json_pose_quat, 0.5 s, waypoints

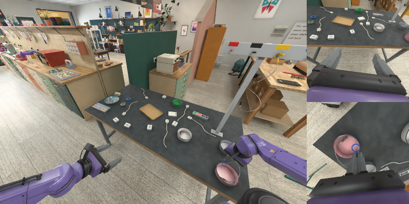R 246 -517 141, 13 -5 -99, 96 24 11, 4. L 452 76 230, 49 -69 -53, -84 -53 -9, 94. Base. Camera 132 -29 751, 76 -27 -59, -34 -94 0
{"right": {"position": [0.246, -0.517, 0.141], "rotation": [0.065, 0.616, 0.785, 0.020], "gripper": 0.004}, "left": {"position": [0.452, 0.076, 0.230], "rotation": [0.200, 0.754, -0.441, 0.444], "gripper": 0.094}, "base": [0.000, 0.000, 0.000]}

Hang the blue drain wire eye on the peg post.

{"right": {"position": [0.262, -0.524, 0.264], "rotation": [0.141, 0.811, 0.563, 0.079], "gripper": 0.000}}
